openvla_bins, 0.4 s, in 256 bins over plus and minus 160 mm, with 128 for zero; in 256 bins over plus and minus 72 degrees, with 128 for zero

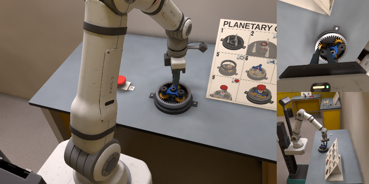R 144 -50 936, 7 71 70, 1 70 -72, 23. Camera 710, -7 -71 -70

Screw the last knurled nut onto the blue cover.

128 128 128 134 188 187 30
